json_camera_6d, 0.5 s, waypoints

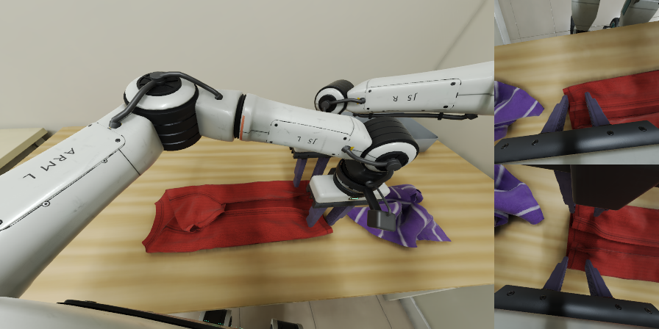R 179 53 519, 0 72 69, -100 5 -5, 42. L 189 143 431, -1 66 75, -100 5 -5, 42. Base. Head 9 46. Camera 449, 0 -70 -72
{"right": {"position": [0.179, 0.053, 0.519], "rotation": [0.074, 0.687, -0.723, -0.997, 0.053, -0.051], "gripper": 0.042}, "left": {"position": [0.189, 0.143, 0.431], "rotation": [0.075, 0.748, -0.660, -0.997, 0.052, -0.054], "gripper": 0.042}, "base": [0.000, 0.000, 0.000], "head": [0.150, 0.798]}

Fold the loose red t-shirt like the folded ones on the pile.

{"right": {"position": [0.176, 0.068, 0.534], "rotation": [0.075, 0.687, -0.723, -0.997, 0.056, -0.050], "gripper": 0.042}, "left": {"position": [0.188, 0.157, 0.445], "rotation": [0.075, 0.747, -0.660, -0.997, 0.052, -0.054], "gripper": 0.042}, "base": [0.000, 0.000, 0.000], "head": [0.150, 0.798]}
